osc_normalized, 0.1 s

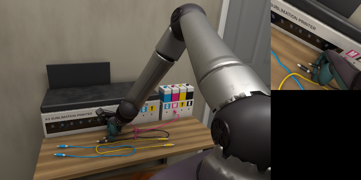R 602 39 796, 3 21 -98, 98 -18 -1, 4, tips 18 34 107, 18 60 108, 6 44 75, -10 40 66, -21 39 60. Base. Camera -62 277 1296, 82 -45 -35, -48 -88 2

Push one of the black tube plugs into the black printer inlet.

[0.000, 0.000, 0.000, 0.000, 0.000, 0.000, 0.99, 0.000, 0.000, 0.000, 0.001, -0.007, 0.000, 0.000, 0.000, 0.000, 0.000, 0.000, 0.000, 0.000, 0.000, 0.000, 0.000, 0.000, 0.000]
